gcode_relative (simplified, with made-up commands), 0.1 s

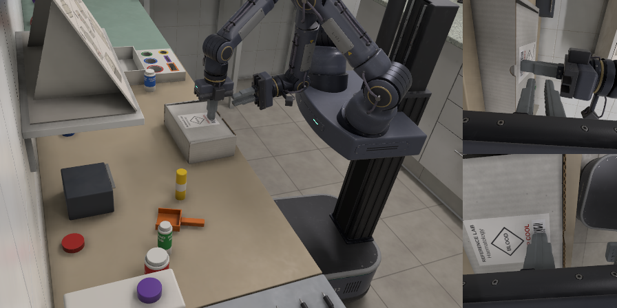R 528 24 85, 0 0 -100, -98 -18 0, 0. L 447 9 129, 96 18 -21, 20 4 98, 13. Base. Camera 850 1196 826, -26 -76 -59, -96 25 11

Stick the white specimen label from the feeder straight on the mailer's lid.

T1 G91 G1 X-0.4 Y-0.6 Z10.7 A0.1 B-0.2 C0.0 S13.0
T2 G91 G1 X-0.7 Y-0.2 Z9.3 A-0.3 B-0.2 C0.0 S17.1
